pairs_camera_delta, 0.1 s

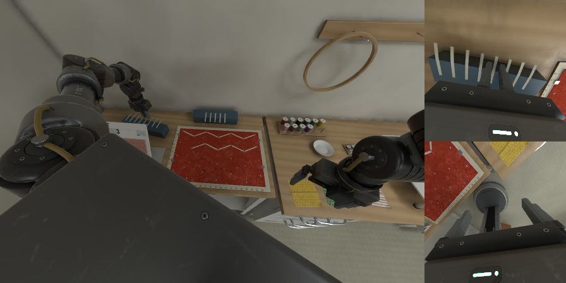R 292 143 401, 0 56 83, 85 44 -29, 110. L -412 -160 886, 0 56 83, 96 23 -15, 16. Base. Head 32 56. Camera 1521, 0 -56 -83

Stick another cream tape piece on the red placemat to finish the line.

R: position x=+0 y=+0 z=+0 | L: position x=+0 y=+7 z=+10 rotation rx=+0.4 ry=+0.1 rz=-0.7 grip=-3 | base forward=+0 left=+0 turn_left=+0.0
